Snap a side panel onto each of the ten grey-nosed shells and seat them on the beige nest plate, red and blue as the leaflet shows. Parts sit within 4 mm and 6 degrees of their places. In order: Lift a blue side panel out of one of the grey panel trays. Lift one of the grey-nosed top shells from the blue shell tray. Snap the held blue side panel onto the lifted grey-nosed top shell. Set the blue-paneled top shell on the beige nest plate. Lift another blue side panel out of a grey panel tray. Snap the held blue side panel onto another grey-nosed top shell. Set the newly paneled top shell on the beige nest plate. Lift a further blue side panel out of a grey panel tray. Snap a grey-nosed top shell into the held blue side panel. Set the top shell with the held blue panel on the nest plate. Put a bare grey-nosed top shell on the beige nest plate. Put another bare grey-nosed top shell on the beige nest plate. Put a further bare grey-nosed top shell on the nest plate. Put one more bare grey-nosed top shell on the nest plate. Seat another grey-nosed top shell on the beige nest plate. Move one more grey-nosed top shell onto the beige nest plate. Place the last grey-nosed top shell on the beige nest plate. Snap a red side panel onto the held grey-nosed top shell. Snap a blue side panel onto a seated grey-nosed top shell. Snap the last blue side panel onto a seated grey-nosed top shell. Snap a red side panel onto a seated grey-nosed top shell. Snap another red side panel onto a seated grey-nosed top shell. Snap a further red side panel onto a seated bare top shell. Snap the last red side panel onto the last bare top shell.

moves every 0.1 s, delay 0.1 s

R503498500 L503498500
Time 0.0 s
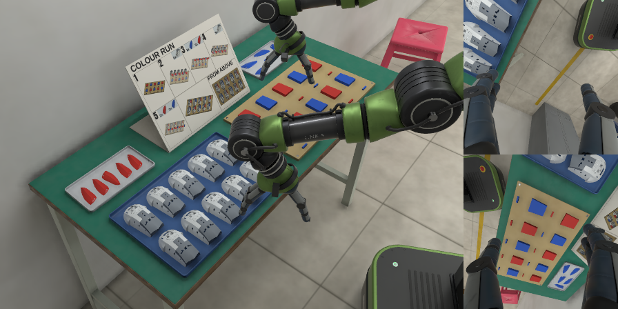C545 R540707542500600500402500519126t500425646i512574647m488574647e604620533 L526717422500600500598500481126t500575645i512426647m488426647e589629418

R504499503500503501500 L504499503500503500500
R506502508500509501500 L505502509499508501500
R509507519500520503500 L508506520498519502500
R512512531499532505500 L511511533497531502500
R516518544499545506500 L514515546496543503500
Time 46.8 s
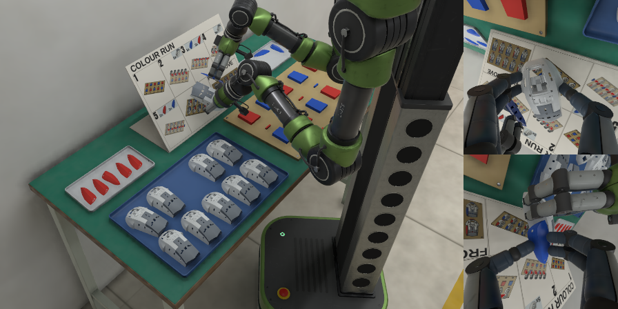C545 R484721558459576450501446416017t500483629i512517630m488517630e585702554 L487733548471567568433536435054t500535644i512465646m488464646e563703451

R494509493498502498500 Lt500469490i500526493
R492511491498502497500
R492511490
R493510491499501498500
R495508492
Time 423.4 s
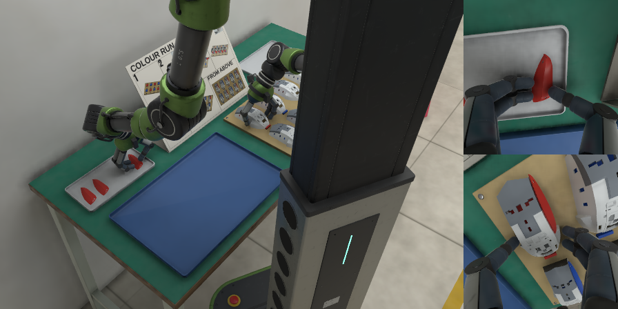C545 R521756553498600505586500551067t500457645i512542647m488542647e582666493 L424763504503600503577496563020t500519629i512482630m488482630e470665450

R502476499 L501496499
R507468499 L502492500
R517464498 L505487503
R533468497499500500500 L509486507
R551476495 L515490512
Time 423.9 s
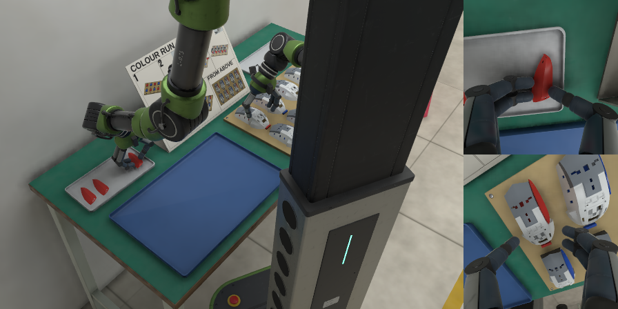C545 R525745553497600505586500551067t500457645i512542647m488542647e586667488 L425761505503600502577496563020t500519629i512482630m488482630e472665448

R566486494 L516496513
R576494493 L515502512
R578499493499501499500 L510506508
R574501492 L506509505
R561502493 L502508502
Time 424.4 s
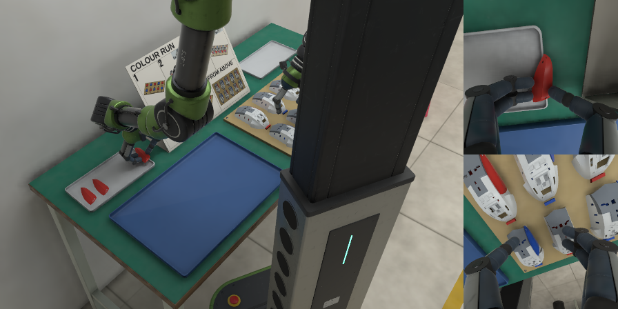C545 R552742551497600504586501551067t500457645i512542647m488542647e592668477 L430761510503600502577496563020t500519629i512482630m488482630e474666449

R546502494 L501506501
R530502496 L501502499i500502500m500501500
R517501498 L501498499
L501490499
L501480499
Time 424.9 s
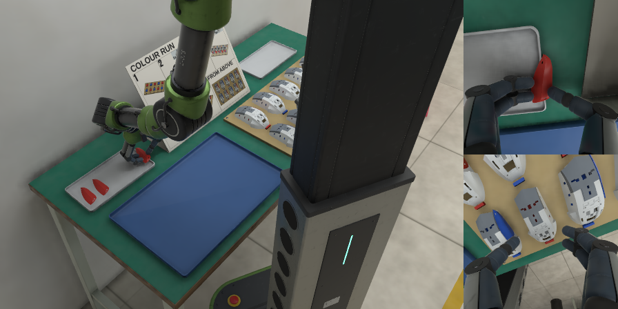C545 R565743550498600503586500551067t500457645i512542647m488542647e591667473 L430761510503600502577496563018t500518629i512483631m488483630e473666449

L500471499
L501466498
L501468498
L501474499
L501483499
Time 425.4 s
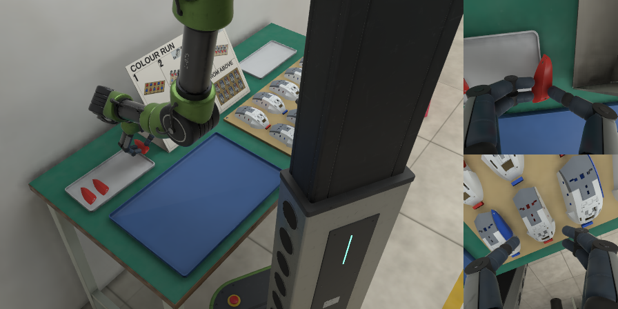C545 R565743550498600503586500551067t500457645i512542647m488542647e591667473 L430750510503600503577496563018t500518629i512483631m488483630e478667446

L500490500
hold
hold
hold
hold
R501503499
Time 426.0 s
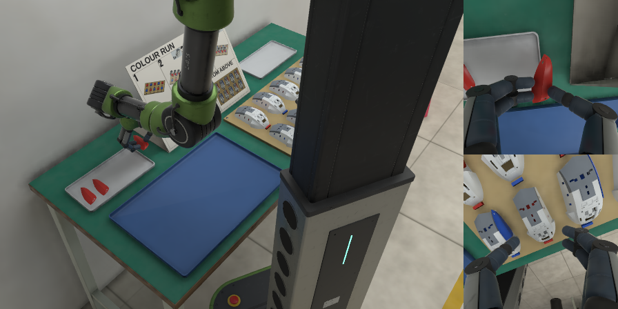C545 R565743550498600503586500551067t500457645i512542647m488542647e591667473 L430748510503600502577496563018t500518629i512483631m488483630e478667445

R500507499
R500515499
R500521499
R501526499
R501528499499500501500
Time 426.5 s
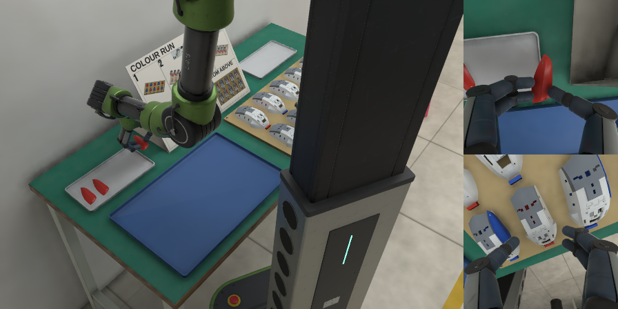C545 R565748550498600503586500551067t500457645i512542647m488542647e591668475 L430748510503600502577496563018t500518629i512483631m488483630e478667445

R501526498
R501521499
R501515499
R501509499
R501505499
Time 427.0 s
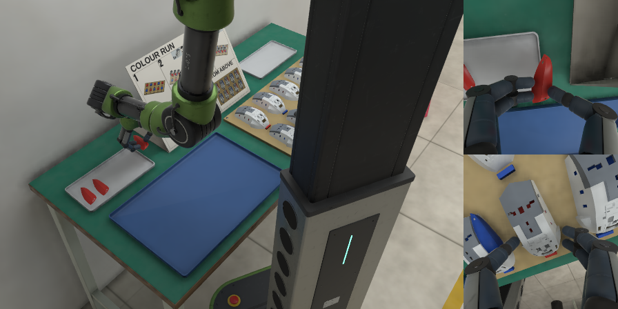C545 R565756550497600502586501550067t500457645i512542647m488542647e591668478 L430748510503600502577496563018t500518629i512483631m488483630e478667445

hold
hold
R500500499
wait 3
Rt500504500i500496500m500496500 L504499498501505501500
Rt500505500i500495500m500495500 L508499497502512502500
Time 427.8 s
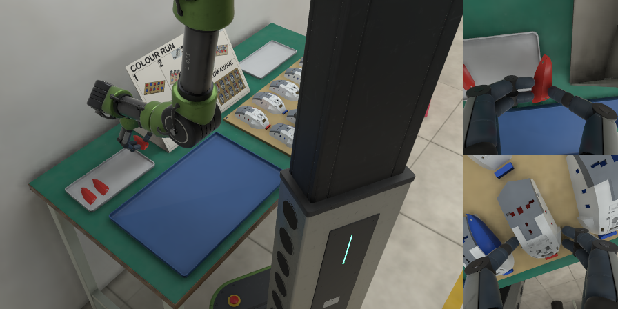C545 R565757550497600502586501550067t500457645i512542647m488542646e591668478 L430748510503600503578496563018t500518629i512483631m488483630e479667445

Rt500505500i500495500m500495500 L515498495505523505500
Rt500505500i500495500m500495500 L522497493508534507500
Rt500505500 L529495490510545509500
Rt500518497i500486498m500487498 L533494489512553510500
R501499499t500529491i500477495m500478495 L536494488513558511500
